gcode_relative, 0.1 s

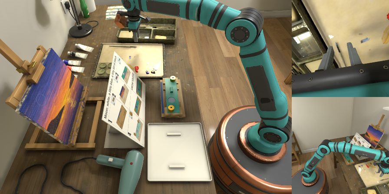R 684 -626 97, -4 -1 -100, 42 91 -3, 34. Base. Camera 811 361 763, -10 -62 -78, -98 21 -4

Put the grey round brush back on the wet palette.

G91 G1 X-9.6 Y9.1 Z5.8 A-1.4 B-3.0 C-1.5 S33.5
